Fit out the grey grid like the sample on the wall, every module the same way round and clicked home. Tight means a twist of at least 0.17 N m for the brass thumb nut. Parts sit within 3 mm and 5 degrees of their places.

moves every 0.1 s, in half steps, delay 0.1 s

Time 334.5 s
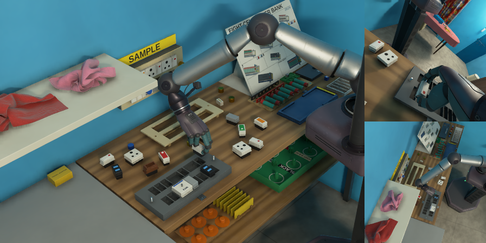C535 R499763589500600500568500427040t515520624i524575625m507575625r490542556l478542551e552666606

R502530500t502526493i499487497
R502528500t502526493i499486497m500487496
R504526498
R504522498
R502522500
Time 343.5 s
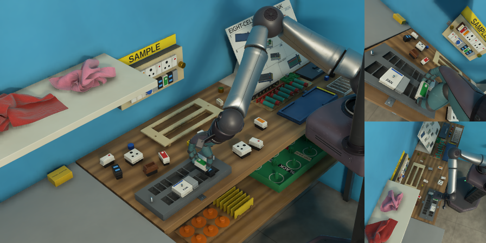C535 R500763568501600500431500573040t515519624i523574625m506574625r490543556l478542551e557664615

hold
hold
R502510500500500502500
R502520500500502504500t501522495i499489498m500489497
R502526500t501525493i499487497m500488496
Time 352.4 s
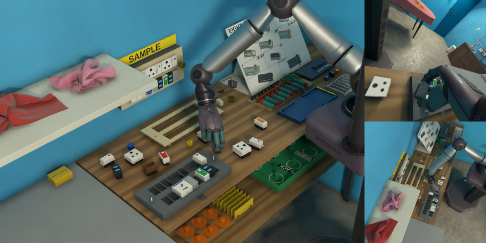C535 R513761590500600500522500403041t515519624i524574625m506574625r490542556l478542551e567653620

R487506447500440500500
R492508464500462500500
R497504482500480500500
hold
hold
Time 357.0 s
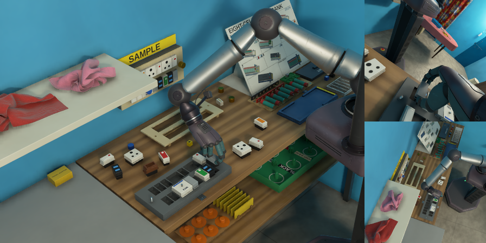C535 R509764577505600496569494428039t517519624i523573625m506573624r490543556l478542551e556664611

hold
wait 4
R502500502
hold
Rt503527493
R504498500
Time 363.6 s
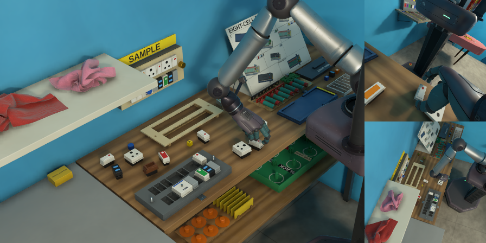C535 R550772611516597520578500438057t515510625i524582625m506583625r490541566l479539559e569652621

R502522498t500501500i500499500
R504516498t500506500i499497500m500498500l500500499
R502510500t500505500i500495500m500496501l500501500
R502506500t500512500i500489500m500489501
Rt500502500i500499500m500495500l500500501
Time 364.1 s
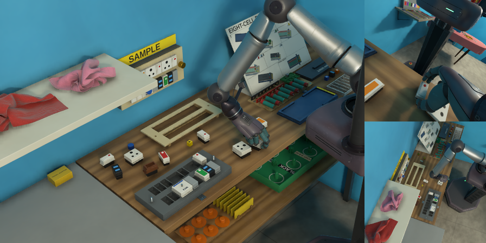C535 R550777611516597520578500438049t515515625i524578625m506580625r490541566l479539559e567655622

Rt500505499i500498499l500500499
Rt500510498i499496499m500499498r500500497l500500497
Rt501514497i499493499m500496498l501500497
Rt501512498m500495499r500500497l501501497
Rt501512498i499491499m500493499r500500497
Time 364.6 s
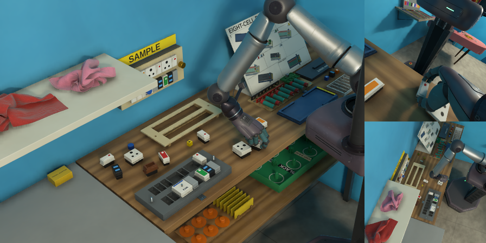C535 R550777611516597520578500438041t515520624i523576625m506576625r490541563l479539557e566656622

R502496500t501512498l500500498
R502472500500500498500t501513498r500500497l500500498e506482492
R500446498498504496500l500500498e513470489
R483422487491524490500i500493499r500501497l500501498
R463418474485550487500
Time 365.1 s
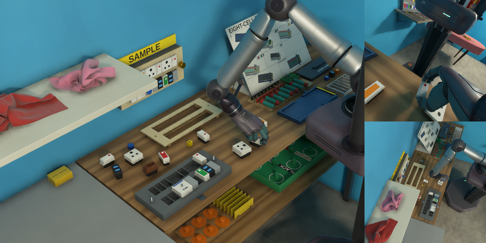C535 R550773611517597519578499437041t515520624i523575625m506575625r490541559l479540554e567653621

R436438457485576489500
R419466444492596494500r499501498l500501498
R410486433498606498500
R408494431500610500500
R410498429502612502500e514486505
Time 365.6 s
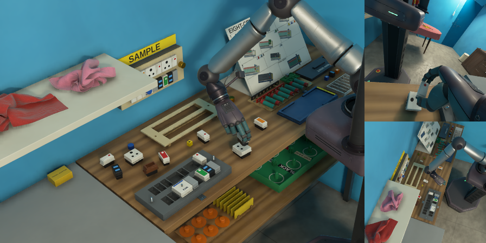C535 R536762601528596499532490406041t515520624i524575625m506576625r490542556l478542551e571653624

R410498429504612502500e516476495
R412498427506612500500e515468485
R412498425508612498500
R412498425508612498500
R414498425508612496500
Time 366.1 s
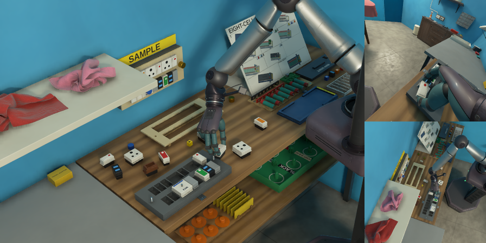C535 R514761582519596480444494417041t515520624i524575625m506576625r490542556l478542551e573648623

R416498424506612496500
R420500424504614496500
R426500424502612496500
R430500424502612496500e454554500
R432498424502610498500e437562475
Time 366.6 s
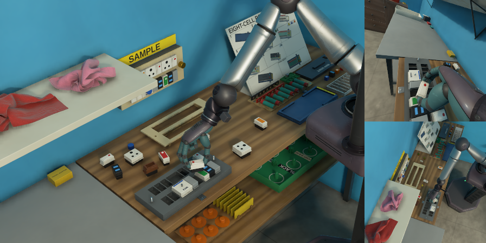C535 R496761567504596474402499479041t515520624i524575625m506576625r490542556l478542551e571646616

R434498423502610500500e421560438
R440498427500602502500
R448500435500590502500t502514498r500501500
R463506448502570500500
R474508461502550500500
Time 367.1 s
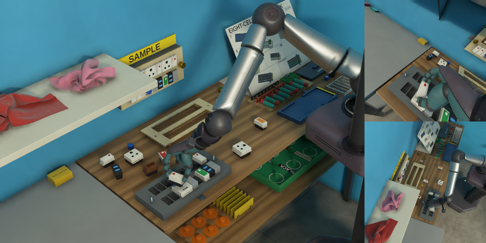C535 R479761550485596478420500560041t515520624i524575625m506576625r490543556l478542551e556657604

R487508479502530500500
R495502490
hold
hold
hold
R504502500498500506500t502521495i499489498m500491498
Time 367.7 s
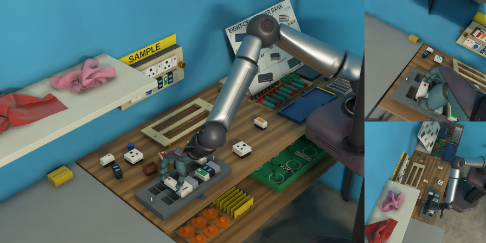C535 R476763546481597482432500573041t516520624i524575625m506576625r490543556l478542551e550662594

R506508500497498510500t503525493i498487497m500489497
R506514500t503526493i498485497m499488497
R504518500m499487497
R502520500
R502524500
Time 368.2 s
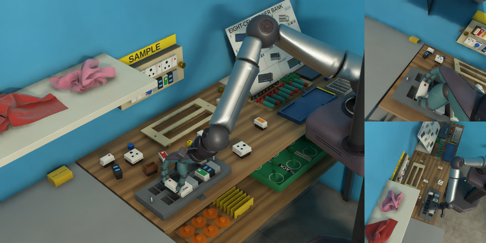C535 R477765546477596481431498572040t516521624i523575625m506575625r490543556l478542551e550662594

R504524500
R504524500
R502520498
R502520498t501526493i499485497
R502520500
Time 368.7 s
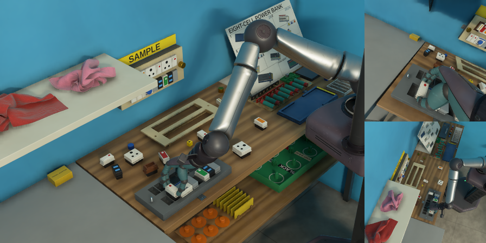C535 R477770546477596481431498572040t516520624i523575625m506575625r490543556l478542551e548666594

R502524500
R502526500
R502530500
R502534500
R502536500
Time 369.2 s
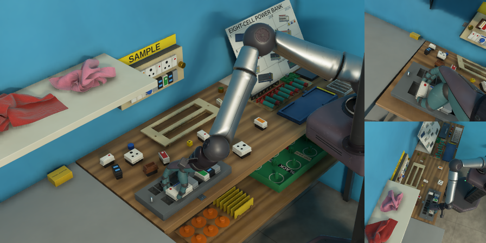C535 R477774546477595481431498572040t516520624i523574625m506575625r490543556l478542551e547668593

R502534500
R504532498
R504522498
R504510498
R504500498
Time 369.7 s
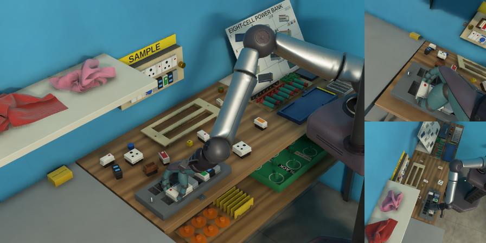C535 R477775546476595481431497572040t516519624i524573625m506574624r490543556l478542551e547669592

R504492498
R504490500
hold
hold
hold
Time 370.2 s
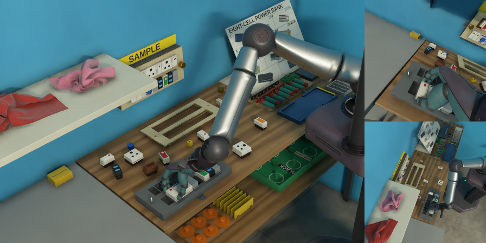C535 R477774546478596481431498572040t515520624i523574625m506575625r490543556l478542551e547668593

R502496500t501514497i499493499m500494498
R502498498t500499500i500499500m500499500
Rt500498500i500502500m500502500
R502494498t500496500i500504500m500504500
R502474500t500497500i500504500m500504500
R508452506500504500500t500499500i500501500m500501500
R532444528502524498500t500494500i500505500m500505500r500498504l500498504
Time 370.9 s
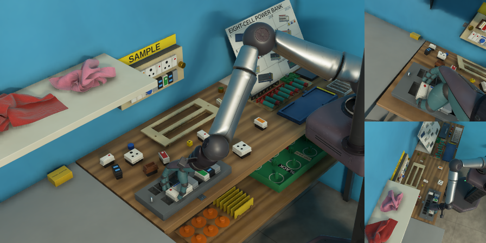C535 R477772546477595481431498572049t515515624i523579626m506579626r490543556l478542551e548667593

R561452553506548494500t500495500r500499504l500499503
R586470575505568490500r500498507l501498506
R599486589505580486500t500499500m501501500l501500503
R605494596503584484500r500499505l500500503e511492523
R607496598503586484500r500500502l500500502
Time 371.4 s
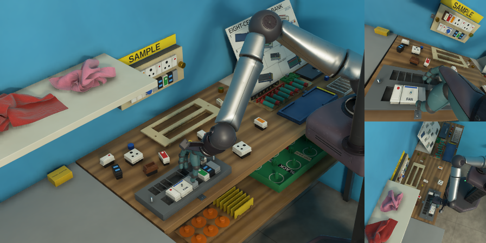C535 R491764561478597493467499594058t515511625i523583626m506583626r490540564l479540557e552659595

R607498598501586484500r500500502
R607498598499588482500
R608498600497588482500l500500501
R606496600495588484500
R606496600493586486500
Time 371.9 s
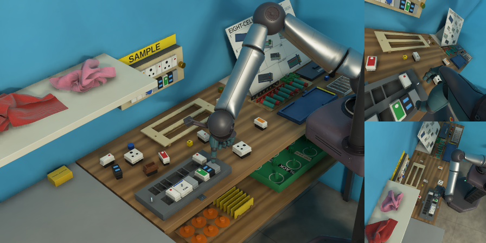C535 R512764581488599503525500597058t515510625i523583626m507583626r490540566l478540559e556657605

R603500599491584486500l501499501
R595506589491576488500
R578514574491564490500
R551528547494540494500
R527538523498520496500
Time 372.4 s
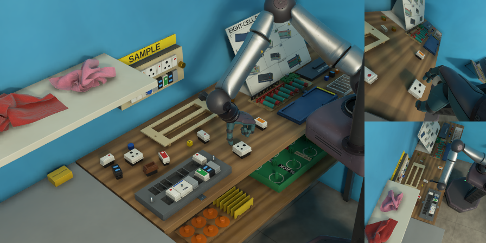C535 R534765603499600501578501563058t515511625i523583626m507583626r490540566l479539560e567655621

R510530505
hold
R502502500
R502500500
hold
R502500500
R504506500498500500500
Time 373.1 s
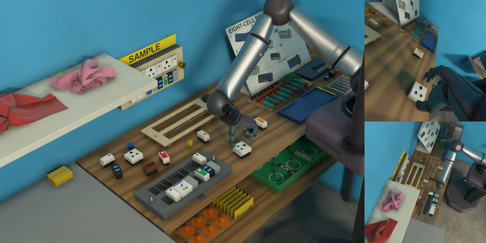C535 R536770604500600500581500559058t515511625i523583626m507583626r490540566l479539560e566658624

R506514500
R506524500
R504530500
R502528498
R502522498
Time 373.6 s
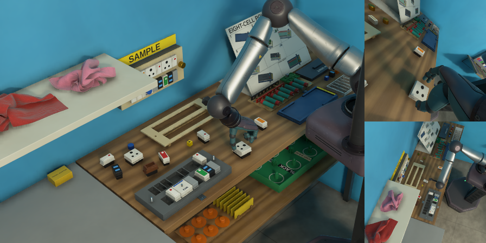C535 R537774604500600500581500559058t515511625i523583626m507583626r490540566l479539560e565661625

R502514500t500505500i500498500m500497500r500500499l500500499
R502508500i500496500m500495500r500501500l500501500
R502506500t500512500i500488500m500488500r500501500
Rt500501500i500499500m500499500r500500501
Rt500506499i500498499m500497499r500500499l500500499
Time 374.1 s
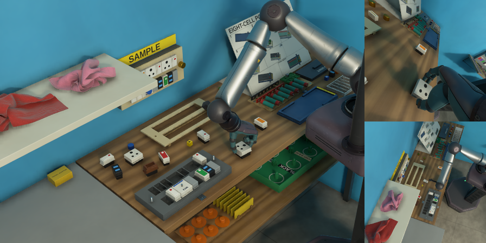C535 R537777604500600500581500559046t515517625i523578626m507577626r490541566l479539560e564664624

Rt501510498i500497499m500496498r500500497l500500497
Rt501515497i500492499m499492498
Rr500500497l501500497
Ri499493499m500492498r500500497
R504494500r500500497l501501498
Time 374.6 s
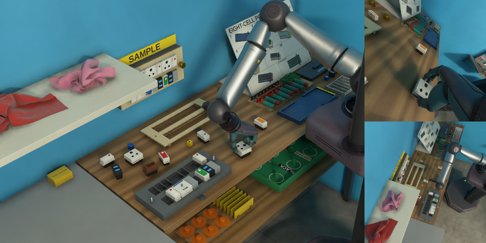C535 R536778604500600500581500559041t515520624i524576625m506576625r490541563l479540557e564664624

R504470500r500500497l500500498
R500440498500498500500r500500497l500500498
R479418489500476500500
R455414476500450500500r500501497l500501498
R426438462500420502500
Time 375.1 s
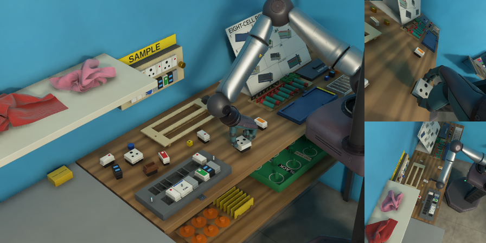C535 R536769604500600499579500562041t515520624i523576625m507575625r490540559l479540553e567658624

R407468453502400502500
R397490449502388502500r499501499l500501499
R395496446502382500500
R393498446500382500500
R395498446500384502500
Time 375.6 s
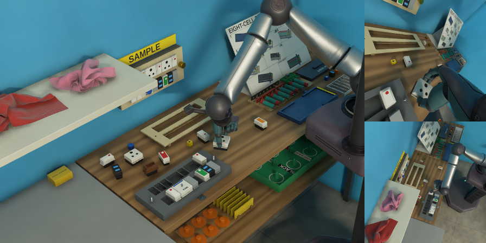C535 R516762594500600500517500599041t515520624i523576625m507575625r490542556l478542551e563654614

R403498451500392502500
R416498456500402502500
R434502467500424502500
R453508477500444502500
R473508485500468502500
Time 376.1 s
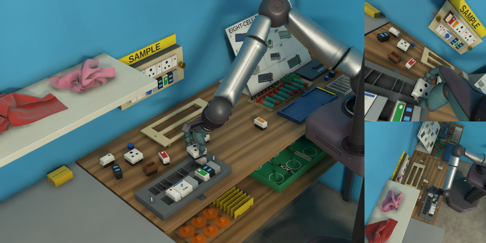C535 R496761584501600500447500585041t515520624i523576625m507575625r490542556l478542551e561654612

hold
hold
R502500500498500502500
hold
hold
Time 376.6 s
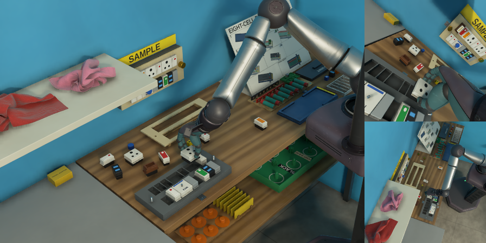C535 R491763582500600500431500573041t515520624i523576625m507575625r490542556l478542551e561655613

R504502498502498500500t500516497i500492499m499491498r500501500
R504508496t501523494i499488498m499488497
R504514496t501524494m499487497
R504520498502498502500t502525494i499487498
R504522500r500501499e488522503
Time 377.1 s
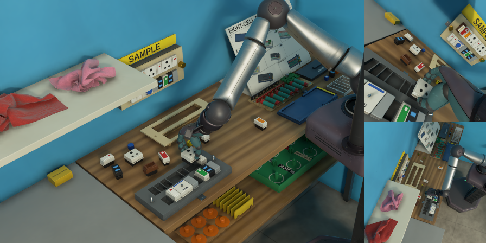C535 R491764582500600501431499572040t515520624i523575625m506575625r490543556l478542551e560656612

R504524500
R502524500500500500500
R502524500
R502520498
R502520498
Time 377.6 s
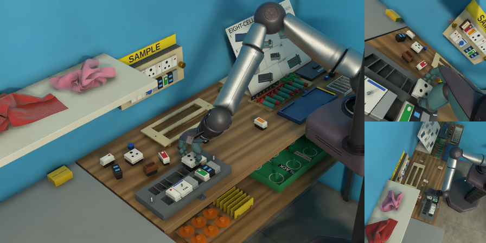C535 R492770582500600501430499572040t515520624i524575625m506575625r490543556l478542551e558660613

R502520498
R502520500
R504526500
R504530500
R504536500
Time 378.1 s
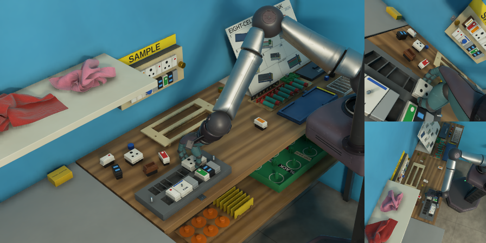C535 R491773582499600502430498572040t514520624i524574625m506574625r490543556l478542551e556663612

R504536500
R506534500
R506532500
R506522500
R506512500
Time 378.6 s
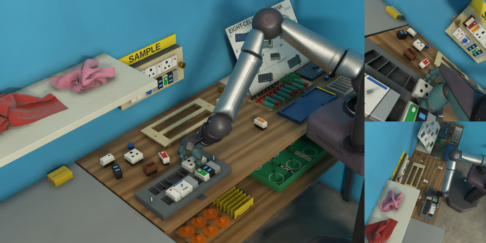C535 R491775582499600502430498572040t514519624i523574625m506574624r490543556l478542551e556664612

R506500500
R506492500
R504492500
hold
hold
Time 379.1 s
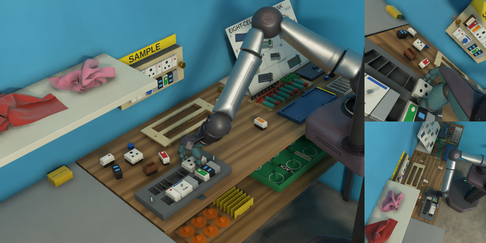C535 R491774582500600501430499572040t515520624i524574626m506574625r490543556l478542551e556663612

R504496500t502520496i499491498m500490497
R502500500t500507499i500497499m500496499
Rt500499500i500501500m500501500
R502494500t500497500i500503500m500503500
R504470500t500496500i500504500m500504500
R508446506t500499500i500501500m500501500
R538442530500504500500t500493500i500506500m500506500r500499502l500499501
R569454560498508500500t500494500i500505500m500505500r500498504l501498503
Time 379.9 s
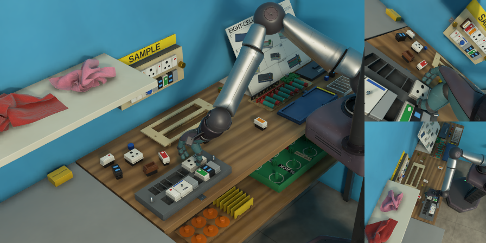C535 R492769582500600501430499572048t515516624i524578625m506578626r490543556l478542551e558660613

R597472585498510500500t500496500r500497505l501497504e573448556
R609486596498510500500i500501500r500499506l501499505e581452562
R616494600498508500500r500500504e585456558
R618496602r500501503l500500502e589456551
R618498602500504498500r500500502l500500502e595458547
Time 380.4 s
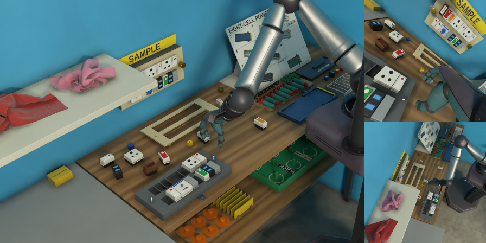C535 R511764600499600500435499576058t514511624i524583625m506583625r490541563l479539557e574648624

R618498600e598462543
R618498602500504500500r500499501l500500502
R618496602r500499501
R618496600
R615498598r500500501e613474522
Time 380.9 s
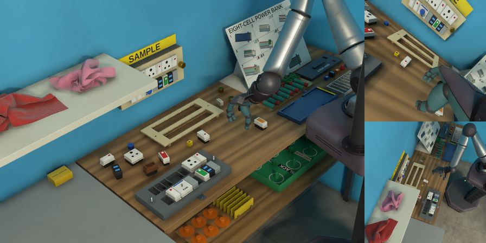C535 R539764625499600500437499578058t514511624i524583625m506583625r490540565l478539560e596639633

R605504589e603488522
R590514575e587502525
R561528549e554524533
R531538526e524538541
R511530509e504534532
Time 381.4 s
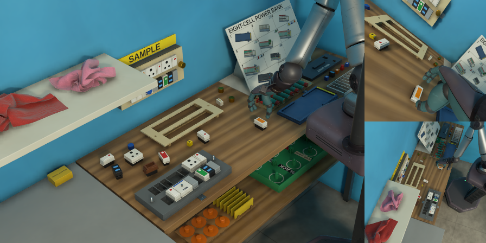C535 R558767642499600500437500578058t514511624i524583625m506583625r490540566l478539560e617637639

Re497518516
R502504498
hold
hold
R500506500500500498500
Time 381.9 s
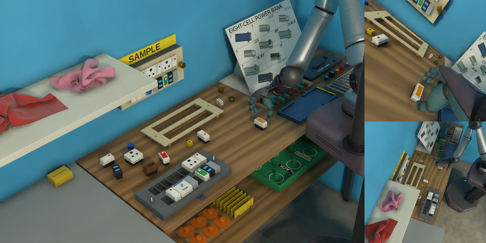C535 R558770642499600500437500578058t514511624i524583625m506583625r490540566l478539560e617642643

R500514500
R500524500
R500530500
R500528500
R502522500t501501500m500499500
